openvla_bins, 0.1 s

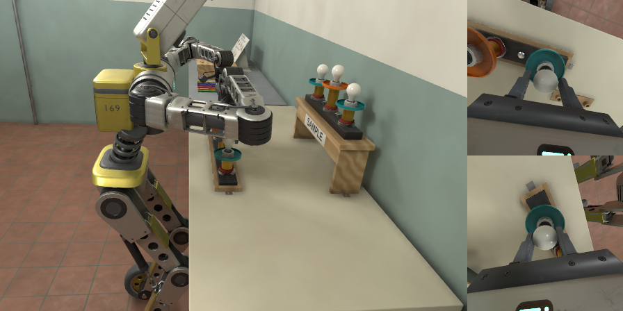R -16 -56 1189, -7 90 43, -99 -11 7, 43. L -50 -186 1457, -7 90 43, -17 -44 88, 56. Base. Camera 618, 7 -90 -43

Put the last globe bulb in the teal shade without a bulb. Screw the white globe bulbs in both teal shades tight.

128 128 128 125 168 149 86 128 128 128 129 88 108 130 128 128 128
